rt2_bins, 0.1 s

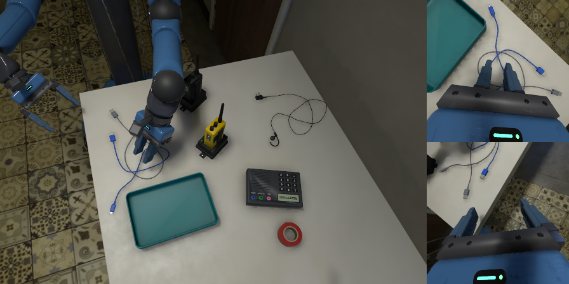R 454 -130 48, 43 58 -69, 73 -67 -12, 94. L 621 95 61, 31 -39 -87, -79 -62 0, 28. Camera 978 164 775, -45 16 -88, 18 98 8

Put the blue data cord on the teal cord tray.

0 128 128 128 128 128 128 0 130 126 125 128 128 128 178
